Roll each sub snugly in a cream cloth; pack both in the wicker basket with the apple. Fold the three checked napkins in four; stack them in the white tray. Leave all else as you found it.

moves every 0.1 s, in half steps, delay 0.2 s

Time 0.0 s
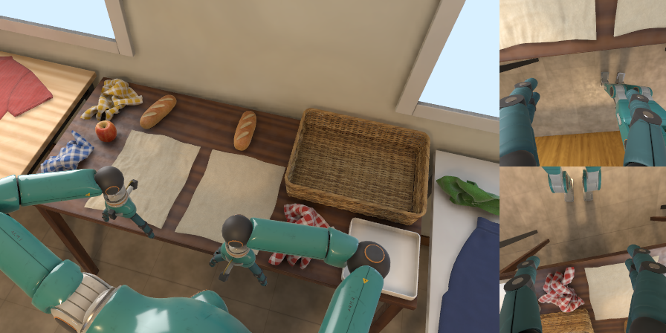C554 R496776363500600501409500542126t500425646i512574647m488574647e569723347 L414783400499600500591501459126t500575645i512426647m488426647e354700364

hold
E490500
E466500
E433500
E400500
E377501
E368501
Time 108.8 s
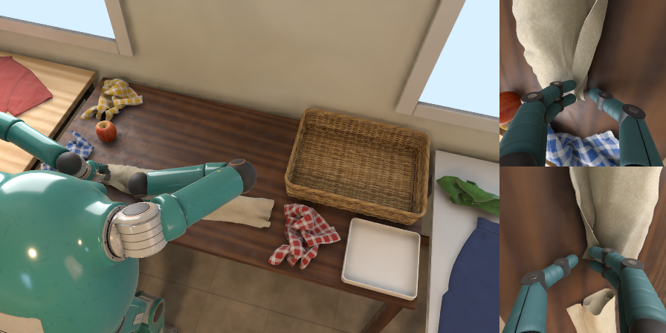C554 R429816443510593536524462589017t500484644i512518647m488518646e496744417 L373816460510593536476537410020t500518645i512482647m488482646e301745468

Lt500502500
hold
Rt500493502
R499504496t500485502i500508500m500507500 L500500498t500509501i500493500m500493500
R500504488t500474501i500516500m500516500 L496500493t500520500i500485500m500485500
R498502480496500501500t500466500i500519500m500519500 L493500485498500500500t500527500i500481500m500481500
R499502474t500466500 L490500480496500501500t500527499
R497502474494500501500t500469499 L489498478495500503500t500524499
R498502478490500502500t500474499 L490496480493500504500t500521499
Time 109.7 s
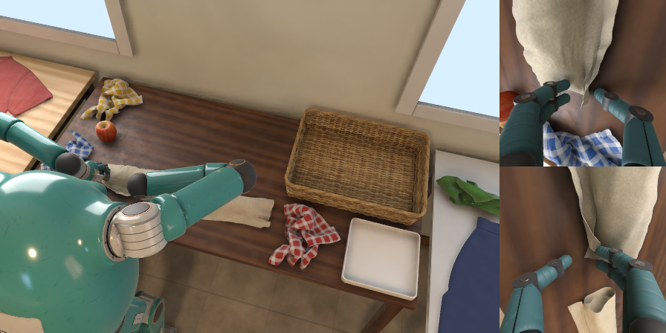C554 R429815442510593537524462589035t500475644i512527647m488527647e496744417 L373815459510593536476538410035t500526644i512474647m488474647e301745468

R499492486486500503500t500478499 L493486487488500502500t500516500
R500472492482500503500t500484500 L496468493483500505500
R502452500483500505500t500501501e510450508 L500450498481500506500t500495502
R502444502481500506500t500515502 L500444500479496506500t500487502
R503444505481500506500t500518502 L498444509480490504500t500486501
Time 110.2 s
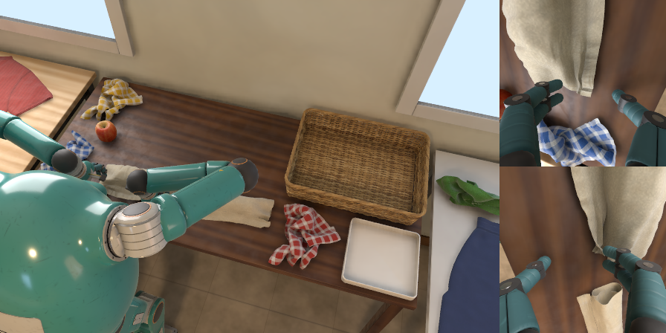C554 R429813437508596528525471592077t500443643i512537647m488538646e498741417 L371813455508596528475529408074t500553644i512463647m488463646e300742469

R509444515480500504500t500514501 L492444524482484503500
R519446525482502503500 L486446544482480503500
R527448533484502503500t500504500 L482448563482478502500t500498500
R530452537485502505500 L479452569484478501500
R527462533489502504500 L481460561488482502500
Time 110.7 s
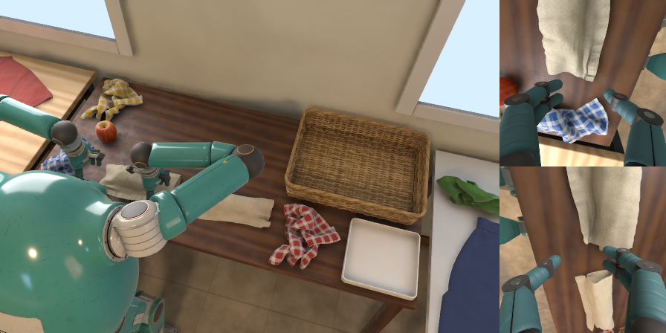C554 R430798439503599511526489596062t500458645i512537647m488538646e501727417 L370798457502599511483512402061t500540645i512462647m488463646e297729471

R519476523492502502500 L488474543492488502500
R510488510 L494488522
L497498507
hold
hold
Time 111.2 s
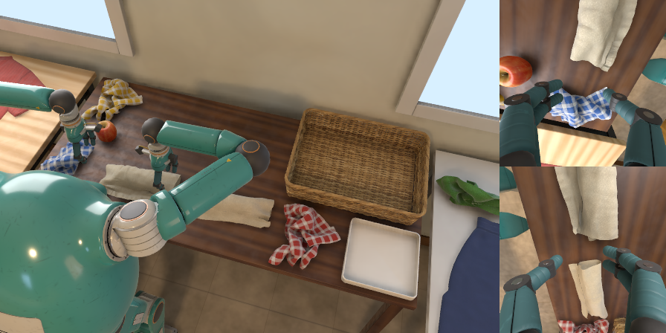C554 R436787446500600500528500596060t500461645i512537647m488538646e504720415 L365787472501600500498500400060t500539645i512462647m488463646e291722469

hold
hold
L500502500
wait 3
R489502508t500493500i500507500m500507500 L500500512500494500500t500507500i500493500m500493500
R476502515500498500500t500485500i500516500m500515500 L499498527500488500500t500515500i500485500m500485500
R464502523t500482500i500519500m500518500 L498496541500482500500t500522500i500477500m500477500
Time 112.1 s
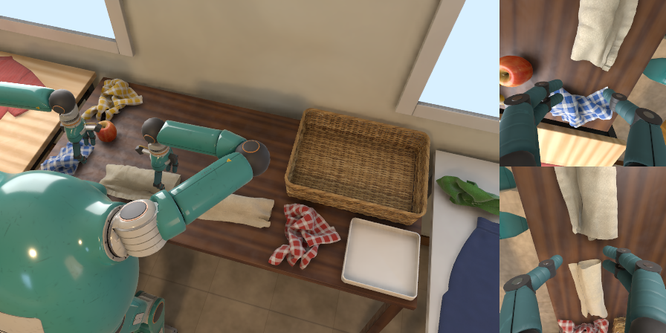C554 R436787446500600500528500596060t500461645i512537647m488538646e504720415 L365787472500600500498500400060t500539645i512462647m488463646e291722469

R459502529500498500500i500514500 L496496554500478500500i500481500m500481500
R454502527500498500500 L497496560500476500500t500512500e507492503
R454504527500498500500 L497498560500476500500t500505500
R456506525500498500500 L499498557500476500500
R458508523500498500500 L499500555500474500500
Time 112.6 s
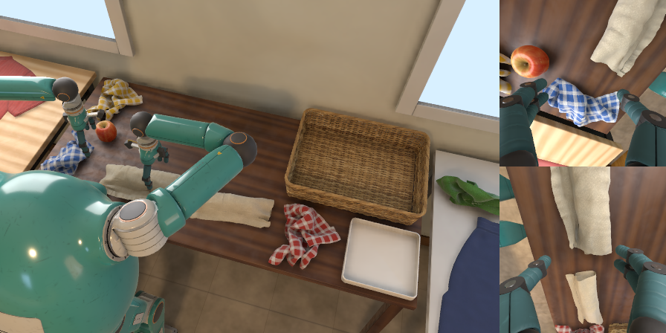C554 R427788452500600500526500596096t500443645i512556647m488556647e496722423 L365787483500600500515500401105t500561645i512440647m488440647e292721469

R458506523 L501498555500474502500
R460508522502498500500e462502526 L501500555500476502500
R461512520e464502523 L501504555502474500500
R463514518500498502500 L503510555502472500500
R464520515500496502500 L505518554502470500500
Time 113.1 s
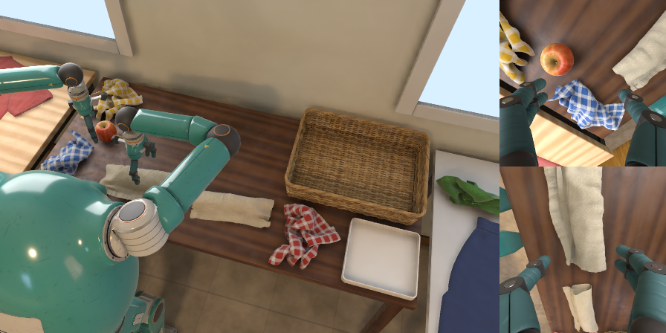C554 R415790459501600500525500597097t500442645i512557647m488556647e485724432 L364786500500600499540500408108t500563645i512438647m488438647e296721471

R466526515 L504522552500470500500
R474524511 L502522540500476500500
R481516508 L501518528502484500500
R491508504500500500500 L499510515502492500500
L501502504
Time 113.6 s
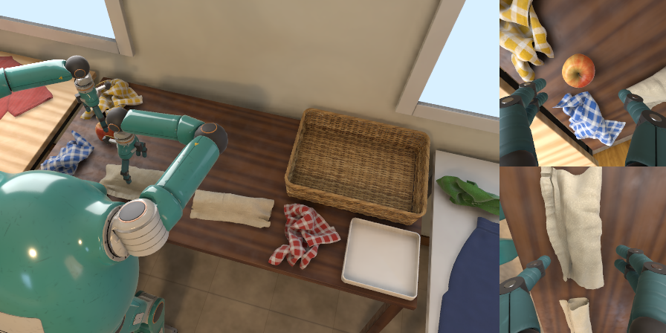C554 R406795463500600500523500597097t500442645i512557647m488556646e476728436 L365791513500600500561500421108t500563645i512438647m488438647e302724473

hold
hold
hold
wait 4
R500508502500498500500 L500508502500498500500t500497500
R499518504 L503520504500496500500t500494501i500503501m500503501
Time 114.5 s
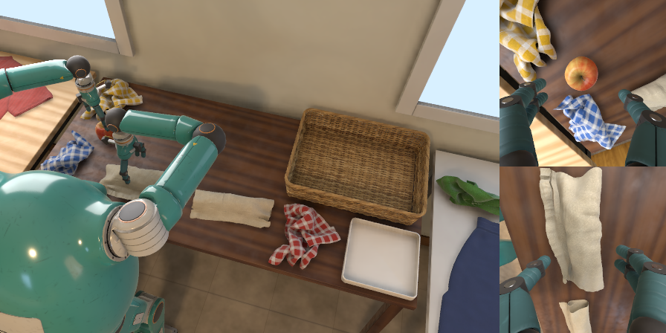C554 R405796463500600500523500597097t500442645i512557647m488556646e475729437 L365792514500600500563500422108t500563645i512438647m488438647e303725473

R499530504500496500500 L505534503500494500500t500496500i500502500m500503500
R499538504500494500500 L505542505500492500500i500501500m500501500
R498542502 L503546504500494500500t500496500i500502500m500503500
R498542502 L502546500t500501500i500501500m500501500
R500542500 L500546500t500500501
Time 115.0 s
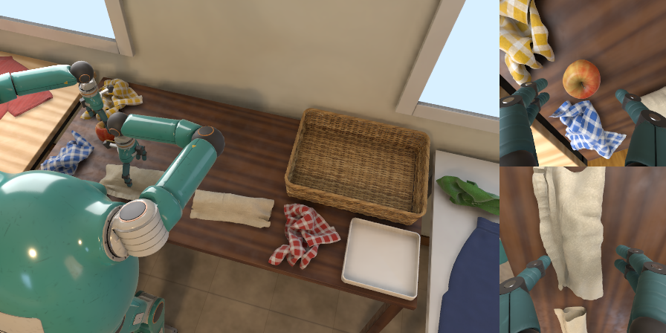C554 R405803464500600500520500598097t500442645i512557647m488556646e474732436 L366799515500600500566500425101t500559646i512440647m488441647e305728473

R500538500 L502544500t500497500i500504500m500504500
R500532500 L500538500t500500499i500499500m500500499
R500524500 L500526500t500496500i500502500m500503500
R500512500 L500514498t500503500i500499500m500498500
R500504498 Li500500499
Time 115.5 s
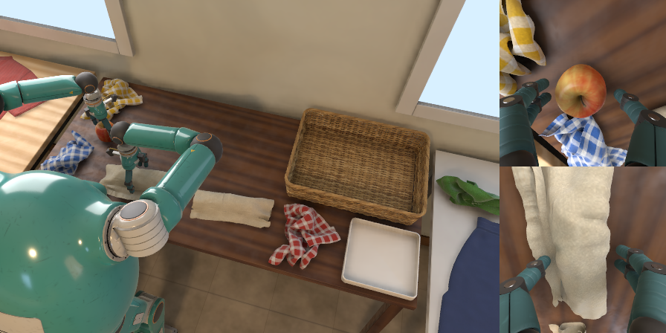C554 R405813464500600500520500598097t500442645i512557647m488556646e472738436 L366810515500600500567500425097t500557646i512442647m488443647e307734473

L500500500
hold
Rt500506500i500497500m500495500
Rt500507500i500496500
Rt500506500m500495500
Rt500502500i500496500m500495500
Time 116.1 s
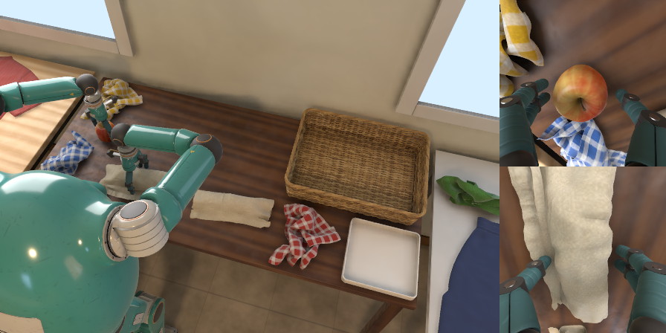C554 R405814464500600500519500598093t500445645i512556647m488555646e472739435 L366812515500600500567500425100t500559646i512442646m488442647e307735473

Ri500496500m500495500
Rt500501500i500496500m500495500
Rt500502500i500496500m500495500
Rt500503500i500496500m500495500
Rt500503500i500496500m500495500
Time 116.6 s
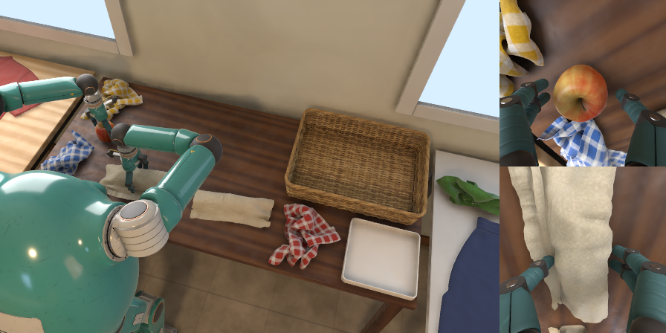C554 R405814464500600500520500598083t500449645i512550647m488548646e472739435 L366812515500600500567500425100t500559646i512442646m488442647e307735473

Rt500504500i500495500m500495500
Ri500495500m500495500
Rt500503500i500495500m500495500
Rt500503500i500495500m500495500
Rt500504500i500495500m500495500
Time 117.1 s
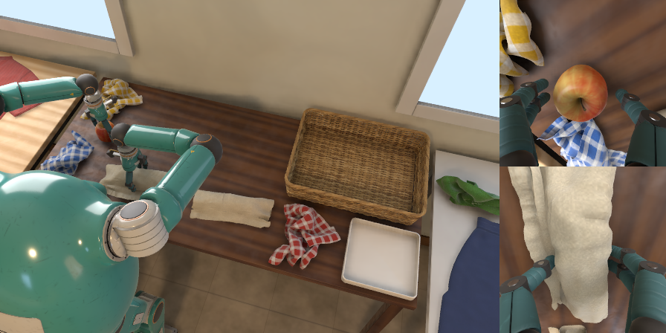C554 R405814464500600500520500598072t500453645i512544647m488541646e472739435 L366811515500600500567500425100t500559646i512442646m488442647e307735473

Rt500505500i500495500m500495500
Rt500505500i500495500m500495500
Ri500495500
Rt500501500i500495500
Rm500495500
Ri500495500
Rt500501500i500495500m500495500
